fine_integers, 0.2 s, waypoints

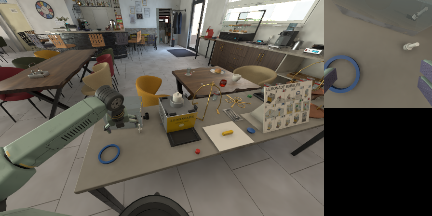R 651 125 142, 30 6 -95, 24 -97 2, 120. Base. Camera 241 -14 580, 77 -13 -62, -16 -99 0
65097,12549,14158,-30607,-3732,-4793,12000,0,0,0

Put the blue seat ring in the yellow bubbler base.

62924,17167,11658,-30170,-5678,-4046,12000,-9,11,3
